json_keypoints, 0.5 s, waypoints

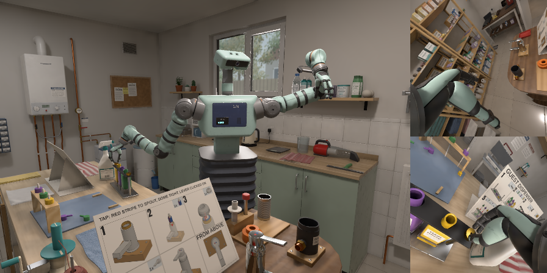R -191 -685 157, -2 0 -100, 34 -94 -1, 12, tips 13 27 105, 18 52 106, 4 52 105. L 317 366 561, 0 0 -100, -100 0 0, 81, tips 13 10 103, 18 -89 104, 3 -90 105. Base. Camera 1360 -246 571, -98 9 -17, 9 100 -1
{"right": {"points": [-189.3, -685.7, 277.4, -196.7, -670.0, 157.6, -185.6, -700.5, 157.3], "thumb": [13.2, 27.1, 104.9], "index": [17.7, 52.2, 105.6], "middle": [3.6, 52.0, 105.2]}, "left": {"points": [316.7, 366.1, 681.3, 266.6, 366.0, 561.2, 367.2, 366.0, 561.4], "thumb": [12.7, 10.3, 103.3], "index": [17.8, -89.0, 104.3], "middle": [3.4, -89.5, 105.2]}, "base": [0.0, 0.0, 0.000]}

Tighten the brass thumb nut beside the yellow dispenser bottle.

{"right": {"points": [-192.1, -687.1, 262.0, -191.1, -670.6, 142.0, -192.9, -703.3, 142.0], "thumb": [14.2, 27.5, 104.8], "index": [18.1, 52.7, 106.0], "middle": [3.6, 52.3, 105.8]}, "left": {"points": [317.4, 368.7, 680.7, 267.0, 368.6, 560.7, 367.6, 368.6, 560.6]}, "base": [0.0, 0.1, 0.000]}
